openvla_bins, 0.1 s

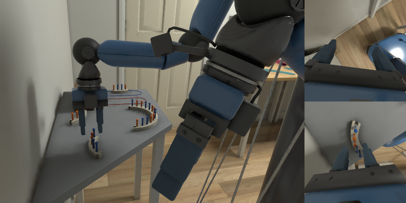R -180 81 639, -2 96 27, 94 -7 33, 38. L 38 85 284, -39 88 29, 41 -11 91, 94. Base. Camera 397, 6 -92 -38

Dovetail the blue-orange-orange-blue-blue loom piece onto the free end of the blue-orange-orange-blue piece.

127 134 131 128 128 128 103 128 128 128 128 128 128 255 128 128 128
